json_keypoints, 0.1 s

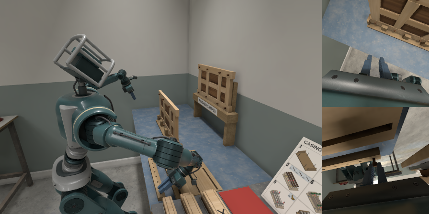R 273 -315 51, -75 20 -64, -25 -97 0, 12. L 407 402 298, 40 10 -91, -7 -99 -14, 22. Base. Camera -16 -929 692, 42 85 -33, 89 -45 -3
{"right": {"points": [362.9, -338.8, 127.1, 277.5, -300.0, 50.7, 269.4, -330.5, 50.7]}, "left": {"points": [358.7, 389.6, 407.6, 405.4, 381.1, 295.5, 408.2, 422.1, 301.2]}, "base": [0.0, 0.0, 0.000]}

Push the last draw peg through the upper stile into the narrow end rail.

{"right": {"points": [362.8, -338.7, 137.9, 276.0, -305.6, 61.3, 270.9, -324.9, 61.3]}, "base": [0.1, 0.2, 0.000]}
